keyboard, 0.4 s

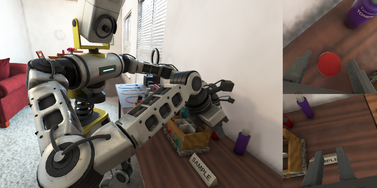R 248 236 368, 64 75 19, 27 1 -96, 23. L 446 390 647, 32 91 -25, -62 0 -79, 65. Base. Camera 473, 2 33 94, 100 -5 0

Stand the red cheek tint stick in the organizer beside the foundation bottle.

L> f8
